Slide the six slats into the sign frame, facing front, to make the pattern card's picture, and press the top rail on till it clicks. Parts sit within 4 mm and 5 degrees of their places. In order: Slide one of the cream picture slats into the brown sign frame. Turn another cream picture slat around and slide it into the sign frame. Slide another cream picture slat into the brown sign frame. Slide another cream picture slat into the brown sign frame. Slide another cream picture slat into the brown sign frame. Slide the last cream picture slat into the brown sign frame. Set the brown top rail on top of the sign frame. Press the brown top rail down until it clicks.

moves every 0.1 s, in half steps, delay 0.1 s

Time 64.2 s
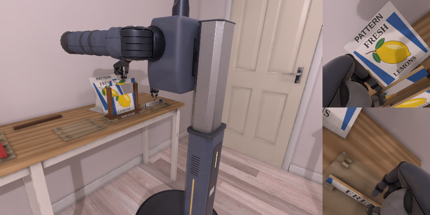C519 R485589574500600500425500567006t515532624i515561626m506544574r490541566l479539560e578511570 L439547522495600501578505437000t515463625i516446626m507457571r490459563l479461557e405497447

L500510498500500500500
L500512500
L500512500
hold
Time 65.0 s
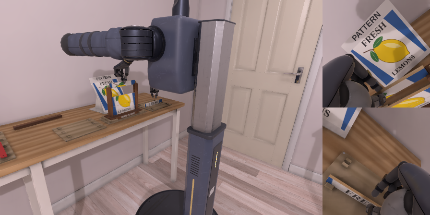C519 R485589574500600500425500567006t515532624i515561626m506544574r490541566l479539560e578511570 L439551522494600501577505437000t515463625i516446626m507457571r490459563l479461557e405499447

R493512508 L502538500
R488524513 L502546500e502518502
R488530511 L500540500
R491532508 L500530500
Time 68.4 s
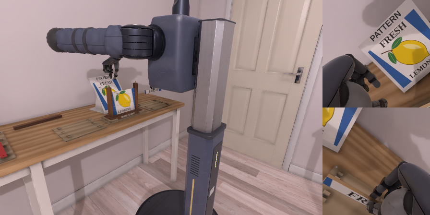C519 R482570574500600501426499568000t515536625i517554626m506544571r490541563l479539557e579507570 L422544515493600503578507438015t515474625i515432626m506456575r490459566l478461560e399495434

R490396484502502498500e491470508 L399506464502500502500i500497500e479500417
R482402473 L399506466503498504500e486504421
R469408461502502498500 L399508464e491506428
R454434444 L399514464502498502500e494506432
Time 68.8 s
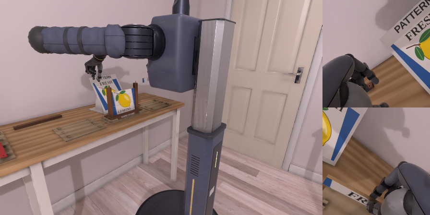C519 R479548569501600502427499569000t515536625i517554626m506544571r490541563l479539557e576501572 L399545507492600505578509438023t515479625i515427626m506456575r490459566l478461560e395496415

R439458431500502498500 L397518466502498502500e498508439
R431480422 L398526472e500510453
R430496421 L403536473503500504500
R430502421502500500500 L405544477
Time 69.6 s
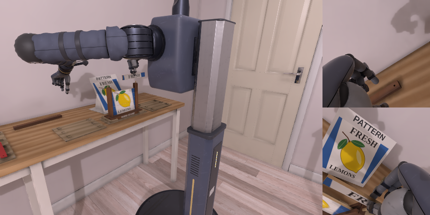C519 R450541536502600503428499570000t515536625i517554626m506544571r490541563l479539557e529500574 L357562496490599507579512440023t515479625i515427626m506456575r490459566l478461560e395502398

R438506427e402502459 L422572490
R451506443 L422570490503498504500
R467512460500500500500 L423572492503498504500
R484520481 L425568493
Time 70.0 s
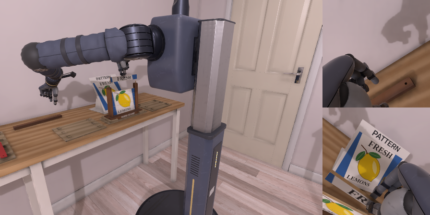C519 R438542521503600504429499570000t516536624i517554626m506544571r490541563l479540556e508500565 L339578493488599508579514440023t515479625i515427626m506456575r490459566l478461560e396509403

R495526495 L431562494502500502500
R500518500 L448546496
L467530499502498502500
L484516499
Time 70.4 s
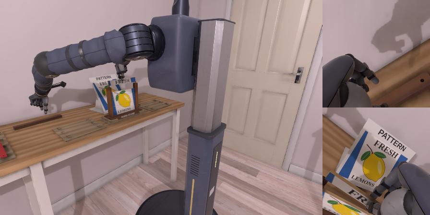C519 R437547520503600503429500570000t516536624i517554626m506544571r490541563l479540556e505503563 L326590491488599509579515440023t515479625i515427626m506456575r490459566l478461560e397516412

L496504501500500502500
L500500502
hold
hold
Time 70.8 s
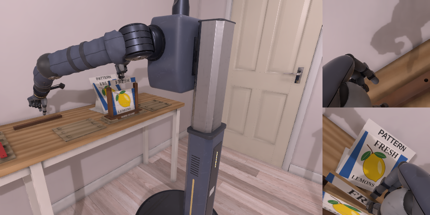C519 R437547520503600503429499570000t516536624i517554626m506544571r490541563l479540556e505503563 L324591491487599509579516441023t515479625i515427626m506456575r490459566l478461560e398518415

hold
Rt499503499
L502500502
hold
hold
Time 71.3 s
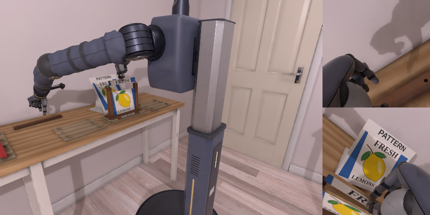C519 R437547520503600503429499570000t515536624i517554626m506544571r490541563l479540556e505503563 L324591491487599509579516441023t515479625i515427626m506456575r490459566l478461560e398518415

hold
R502502500505500505500
R504504499510502510500
R504506499
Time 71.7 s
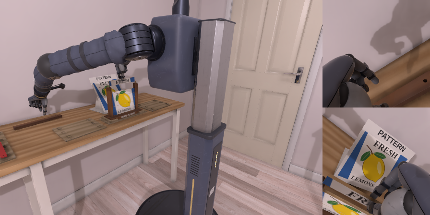C519 R437547520501600505429497570000t515536624i517554626m506544571r490541563l479540556e505503563 L325591491487599509579516441023t515479625i515427626m506456575r490459566l478461560e398518415

R502508500
R500508500
R500510500
R500512500
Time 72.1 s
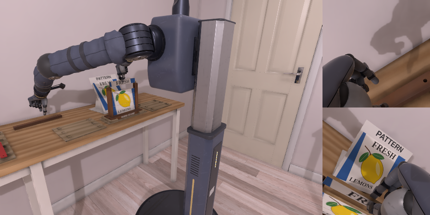C519 R437548520498600508429493571000t515536624i517554626m506544571r490541563l479540556e505504563 L325591491487599509579516441023t515479625i515427626m506456575r490459566l478461560e398518415

R500512500
hold
hold
hold
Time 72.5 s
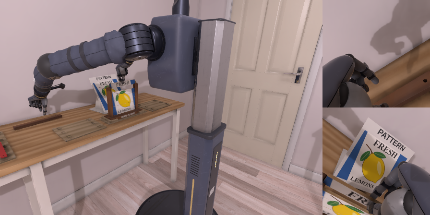C519 R437551520498600508429493571000t515536624i517554626m506544571r490541563l479540556e505506563 L325591491487599509579516441023t515479625i515427626m506456575r490459566l478461560e398518415

R502512500t502505499i501495498m500500499r499500499 L494510493
R502524498500500502500i501494498m500500498l500500499 L489522486
R502528498t501506499r500501498 L486530481
R500524500500498502500m500500498l500500498e504508501 L483532479502502500500
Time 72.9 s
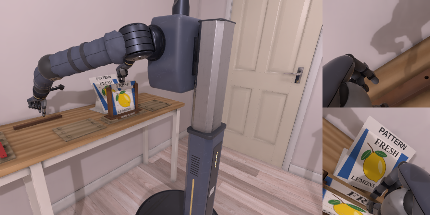C519 R437553520498600508430493571000t516536624i517554626m506544570r490541562l478540556e505507563 L324594490487599509579516441023t515479625i515427626m506456575r490459566l478461560e398520416

R502516500i500494498e502504500 L488532484
Rr500500499 L494526493500500500500
L498524498
L498520500
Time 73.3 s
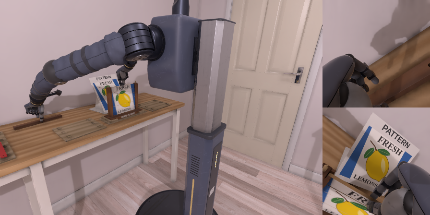C519 R437557520497600508429492570000t515537625i516554626m506544568r490542560l478540554e506509563 L321601486488599510578516440023t515479625i515427626m506456575r490459566l478461560e400524418

R500500500 L500512502
L500504500
hold
Rt501504499i501495499 Lt500494500i500506500
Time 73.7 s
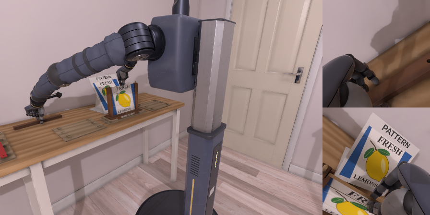C519 R437557520497600508429492570000t515537625i516554626m506544568r490541560l478540554e506509563 L321603487488599510579516440023t515479625i515427626m506456575r490459566l478461560e401527421

Rt500501500i500498500 Lt500494500
Rt500499500i500501500 Lt500494500i500506500
Rt500498500i500502499 Lt500495500i500507500
Rt500497500i499504500 Lt500495500i500507500
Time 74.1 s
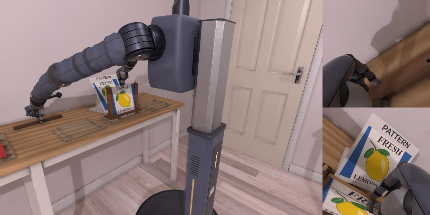C519 R437557520497600508429492570000t515536625i516555626m506544568r490541560l478540554e506509563 L321603486488599510579516440015t515474625i515432626m506457574r490459566l478461560e401527421

Rt501496500i499509501 Lt500498499i500503499
Rt500495500i499510499m500500503r500500502l500500502 Lt501494498i501507497m500500498r500500499l501500499
Rt500498500i499511498m500500505r500500503l501499503 Li501506498m501500497r500500497l501500497
Ri500504498r500501503l501498503 Lt501493499i501507499
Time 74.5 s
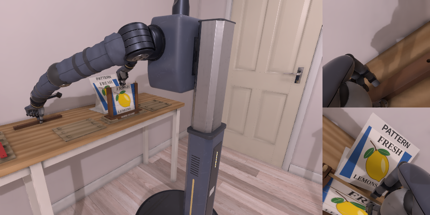C519 R437557520497600508429492570005t516532625i516559627m506544568r490541560l478540554e506509563 L321603487488599510579516440014t515473624i515434626m506457574r490459566l478461559e402527421

Ri500501500r500500502l501499503 Lm500500497r500500497
Rt500501499m500500502r500500502l500500502 Lm500500497r500500497l500499498
Ri500498500
Rr500499502l500500501 Lm500500497r500499498l500499498
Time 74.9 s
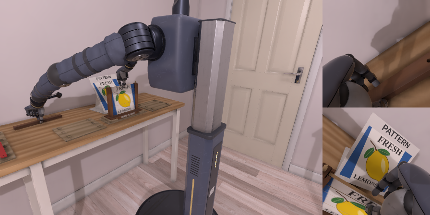C519 R437557520497600508429492570007t515532625i516562626m506544573r490541564l479539559e506509563 L321603486488599510579516440013t515473625i515434626m506456570r490459561l479460556e402527421

hold
hold
R500484502 L500484500
R503466504 L502466500e483466477
R510446510 L504446499
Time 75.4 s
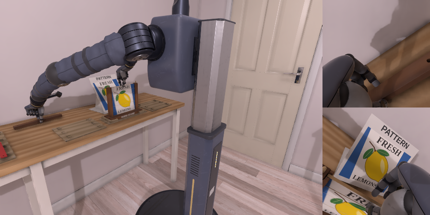C519 R437554520497600508429492570006t515532624i516562625m506544574r490540566l479539559e506508563 L321601487488599510579516440013t515473625i515434626m507456567r490459560l478459554e401526420

R523434524 L514434499
R540444547498500500500e558466533 L535428501
R554464564496498499500e589474543 L554430505500502498500
R562482573e605486542 L567428507
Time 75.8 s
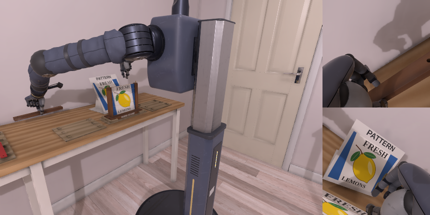C519 R443543527497600507429493570006t515532624i516561625m506544574r490540566l479539559e512502568 L326588487487599510578516440013t515473625i515434626m507456567r490459560l478459554e397515410

R565494576498498498500 L575426507500502498500
R565498576497498496500 L577426506
R565498574495498497500 L575426507500502498500
R565498574496498499500 L575428507
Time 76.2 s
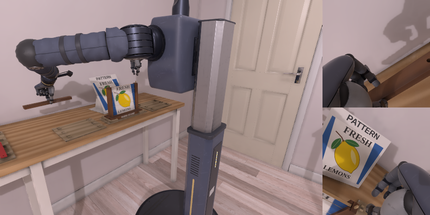C519 R457541544498600504428496569006t515532624i516561625m506544574r490540566l479539559e536500575 L342572488488599510578516439013t515473625i515434626m506456567r490459560l478459554e396507397

R565498576498498498500e618492496 L577428506500502498500e501468473
R565498578498498498500e614488489 L577426506e501466484
R565498576498498498500 L575428507498502498500e501470485
R560498571498498498500 L580434510497504496500e499474496
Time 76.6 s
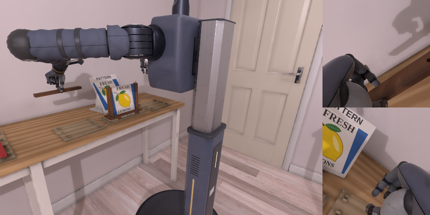C519 R471541561499600502426498568006t515532624i516561625m506544574r490540566l479539559e562499575 L358556490488599510577516439013t515473625i515434626m506456567r490459560l478459554e396500391

R554498562 L585440515e499476504
R541498549498498500500 L588452522e497480515
R527498533 L594466529500502498500e495486534
R513500516 L595480535e494492548
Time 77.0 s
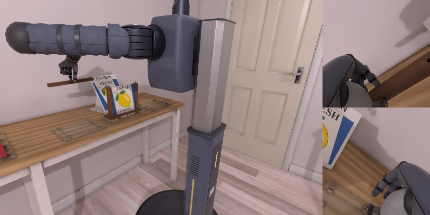C519 R482540574500600500425499567006t515532624i516561625m506544574r490540566l479539559e580497570 L377544494489599510577515437013t515473625i515434626m506456567r490459560l478459554e396495391

Re502502500 L596490537498502498500e493492557
L596500539e495494564
L596502541498502498500e499494576
L596500541
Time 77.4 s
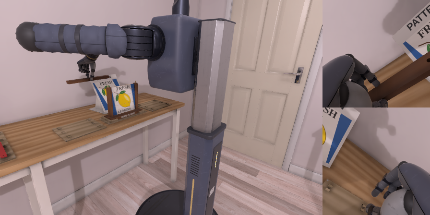C519 R483540575500600500425500567006t515532624i516561625m506544574r490540566l479539559e582498569 L398542502490599509576514436013t515473625i515434626m506456567r490459560l478459554e395494403

L596502541500502498500
L596502541
L594502540500502500500
L592502540e525498593
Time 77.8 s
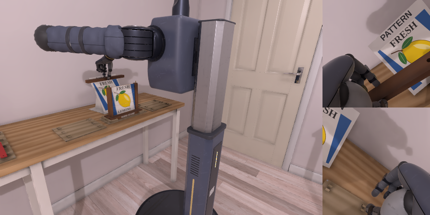C519 R483540575500600500425500567006t515532624i516561625m506544574r490540566l479539559e582498570 L422543513490599509575513435013t515473625i515434626m506456567r490459560l478459554e397494427

L588504539498502498500e528496586
L572506530e529502572
L551508520e520504547
R500498500 L527512511
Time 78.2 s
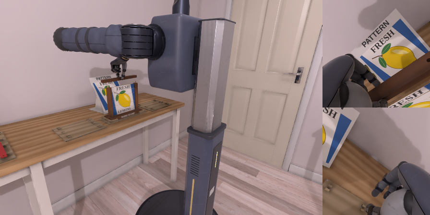C519 R483540575500600500425500567006t515532624i516561625m506544574r490540566l479539559e582497570 L437544520491599508574512434013t515473625i515434626m506456567r490459560l478459554e402494440

L511520504
L502516500
hold
hold
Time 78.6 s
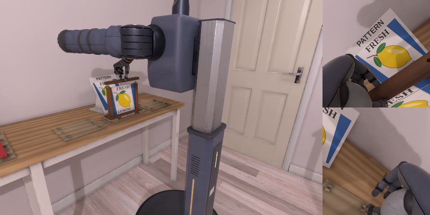C519 R483540575500600500425500567006t515532624i516561625m506544574r490540566l479539559e582497569 L439547521491599508575512434013t515473625i515434626m506456567r490459560l478459554e403496444

hold
L500500500502502502500
L500502500503502504500
hold
L500504498
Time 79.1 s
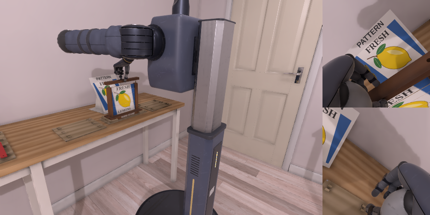C519 R483540575500600500425500567006t515532624i516561625m506544574r490540566l479539559e582497569 L439547521490599509574514434013t515473625i515434626m506456567r490459560l478459554e403496444

L500506500
L500508500
L500508500
L500506498
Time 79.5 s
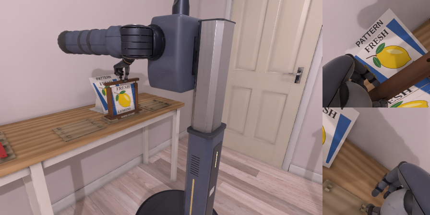C519 R483540575500600500425500567006t515532624i516561625m506544574r490540566l479539559e582497569 L439549521490599509574514434013t515473625i515434626m506456567r490459560l478459554e403497444

L500504500
hold
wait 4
L500498498
hold
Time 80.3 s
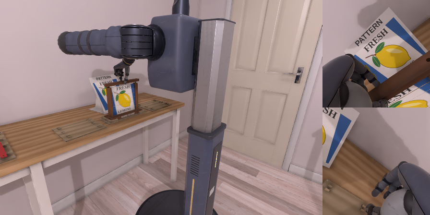C519 R483540575500600500425500567006t515532624i516561625m506544574r490540566l479539559e582497569 L439550521490599509574514434013t515473625i515434626m506456567r490459560l478459554e403497444

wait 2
L500506500t500483495i502516495
L500512500t501482495i502517495
L502510498t500494499i500506499
Lt500502500i500499500
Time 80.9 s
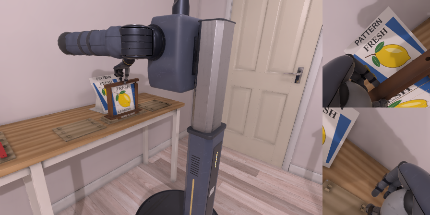C519 R483540575500600500425500567006t515532624i516561625m506544574r490540566l479539559e582497569 L439551521490599509574514434012t515472625i515435626m507456567r490459560l478459554e403498444

Lt500503500i500497500
Lt501504500i501496500
Lt500505500i500496500
L500500500t500503500i500496500m500500502r500500502l500500502
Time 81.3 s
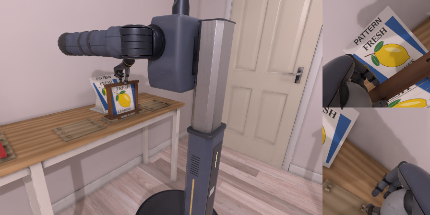C519 R483540575500600500425500567006t515532624i516561625m506544574r490540566l479539559e582497569 L439551521490599509574514434017t515475625i515431626m506456567r490459560l478459554e403499444

Lt500501500i500499499m500500505r500502503
Lm500500506r500502503
Lr500501503l500500502
hold
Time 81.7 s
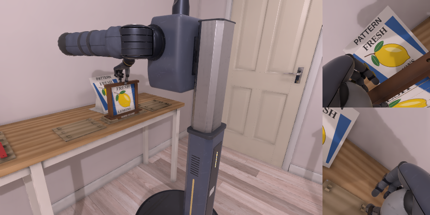C519 R483540575500600500425500567006t515532624i516561625m506544574r490540566l479539559e582497569 L439551521490599509574514434020t515478625i515429625m506457572r490460563l478459556e403499444

Lm500500501
Lr500499502l500500501
hold
Lr500500501
L500498500l501501501
L500486500
L498476500498500498500
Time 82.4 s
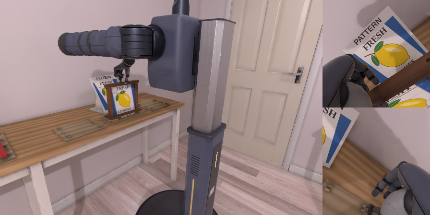C519 R483540575500600500425500567006t515532624i516561625m506544574r490540566l479539559e582497569 L439551521490599509574514434020t515478625i515429625m507457574r490460566l478460559e403499444

L496480499492500493500
L496488499489498486500
L496494501489498486500e497492496
L496498501490500490500
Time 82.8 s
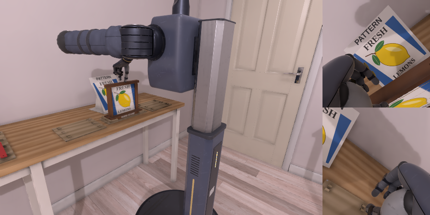C519 R483540575500600500425499567006t515532624i516561625m506544574r490540566l479539559e582497569 L439547520495600505575507434020t515478625i515429625m507457574r490460566l479460559e403497443

L498498500
hold
hold
Lt500494500i500504500
hold
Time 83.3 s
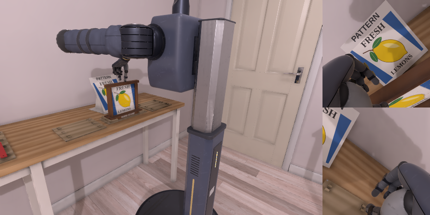C519 R483540575500600500425500567006t515532624i516561625m506544574r490540566l479539559e582497569 L438547520500600500575500434020t515478625i515429625m507457574r490460566l479460559e403496443

Lt500494500i500504500
Lt500495500i500504500
Lt500495500i500504500
Lt500495500i500504500
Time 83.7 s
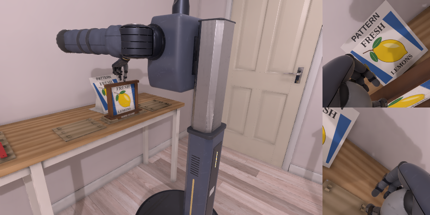C519 R483540575500600500425500567006t515532624i516561625m506544574r490540566l479539559e582497569 L438547520500600500575500434011t515471625i516433625m507457574r490460566l479460559e403496443

Lt500495500i500504500
Lt500495500i500504500
Li500505500
Li500505500
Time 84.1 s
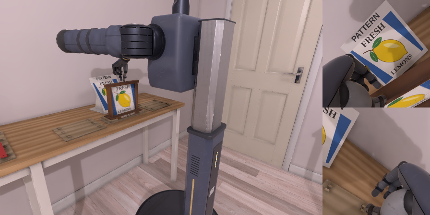C519 R483540575500600500425499567006t515532624i516561625m506544574r490540566l479539559e582497569 L438547520500600500575500434003t515465625i516438625m507457574r490460566l479460559e403496443

Lt500498500i500501500
Lt500492498i501507498m500500499r500500499
L500504500t499500500i500502500m500500501r500499500
L500512500r500499500
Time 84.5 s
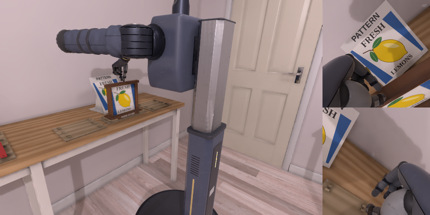C519 R483540575500600500425499567006t515532624i516561625m506544574r490540566l479539559e582497569 L438547520500600500575500434000t515461624i516443625m507457574r490460566l479460559e403496443

L500518500
L500518500t500502500
L500524498
L500530498r500501500
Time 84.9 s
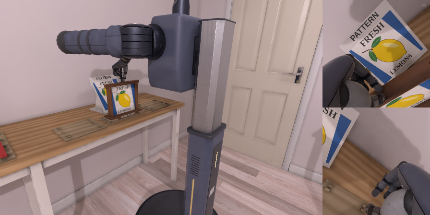C519 R483540575499600500425499567006t515532624i516561625m506544574r490540566l479539559e582497569 L438549520499600501575501434000t514462624i516444625m507457575r490459566l479461559e403497443

L498534498i500499500
hold
L500526498t501502501
L500514498
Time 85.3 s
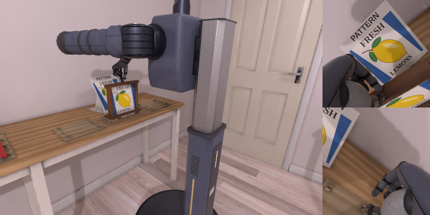C519 R483540574499600501425499567006t515532624i516561625m506544574r490540566l479539559e582497569 L438549520499600502575502434000t514462624i516444625m507457575r490460566l479461559e403498443

L500502500t501499499i500503499m500500499
L500492500t501493498i501508498m500500497r500499498l500500498
L500486498t501495498i501506498m500500498r500500498
Lt500505500i499495500r500500499l500500499
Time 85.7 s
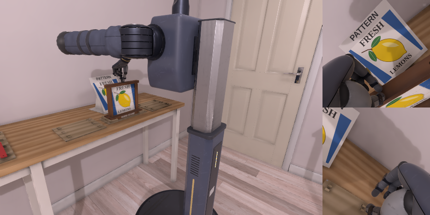C519 R483540575500600500425500567006t515532624i516561625m506544574r490540566l479539559e582497569 L438549521500600500575500434000t515460623i516446624m507457574r490460566l479461559e403497443

Lt500516501i499484501m500500502r500500501l500500501
Lt500518501i499482501r500500502l500500502
Lt500514501i499486501
hold
